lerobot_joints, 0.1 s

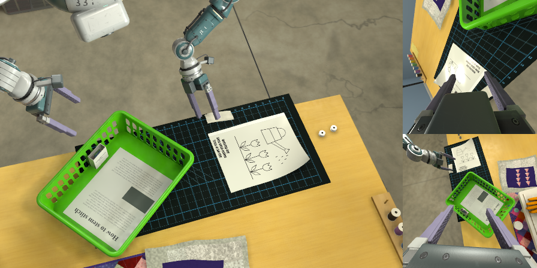R joints 80 38 -64 83 -80 89 -28, 394 -97 1149, -2 47 -88, 96 -25 -15, 80. L joints 17 59 -76 112 -10 -63 36, 292 282 866, 58 21 -79, -57 -59 -57, 70. Torso joints 692. Camera 1132 38 2233, -49 13 -86, 23 97 2
{"right_j1.pos": 79.9, "right_j2.pos": 37.7, "right_j3.pos": -64.4, "right_j4.pos": 83.1, "right_j5.pos": -79.7, "right_j6.pos": 89.2, "right_j7.pos": -28.4, "right_grip.pos": 100, "left_j1.pos": 16.5, "left_j2.pos": 58.9, "left_j3.pos": -75.9, "left_j4.pos": 111.6, "left_j5.pos": -9.9, "left_j6.pos": -63.5, "left_j7.pos": 36.1, "left_grip.pos": 87, "t1.pos": 691.8}

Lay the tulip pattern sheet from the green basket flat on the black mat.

{"done": true}
